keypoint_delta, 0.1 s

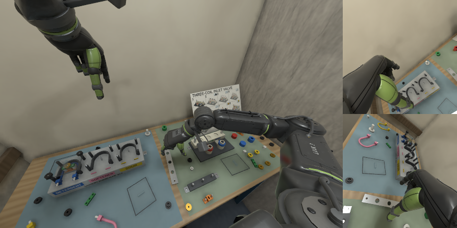R 8 449 294, 0 100 1, -100 0 1, 57, tips 15 -4 124, 15 91 126, 6 44 74, -10 40 66, -21 39 59. L -187 129 299, -1 100 0, 26 0 -96, 63, tips 15 8 124, 15 -97 126, 6 -44 74, -10 -40 66, -22 -39 59. Base. Camera 1455, 0 61 79, 100 0 0

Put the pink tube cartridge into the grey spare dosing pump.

R523514482485500518513500478t500508500i500491499m500500500r500500500l500500500 L494530483475500503518500500t500498500i500497499m500500500r500500500l500500500 B500500500
